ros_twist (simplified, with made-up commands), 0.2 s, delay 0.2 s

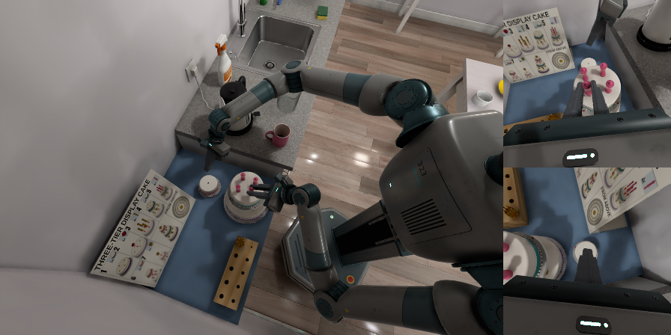R 670 -363 209, 33 29 -90, 66 -75 0, 0. L 497 -209 275, 59 -41 -69, -57 -82 0, 18. Base. Camera 568 111 1196, -8 -41 -91, -99 15 2

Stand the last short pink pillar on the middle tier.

right_twist: {linear: {x: 0.000, y: 0.000, z: 0.000}, angular: {x: 0.00, y: 0.00, z: 0.00}}
right_gripper: {position: 0.000}
left_twist: {linear: {x: 0.000, y: 0.000, z: -0.022}, angular: {x: 0.00, y: 0.00, z: 0.00}}
left_gripper: {position: 0.010}
cmd_vel: {linear: {x: 0.000, y: 0.000}, angular: {z: 0.00}}
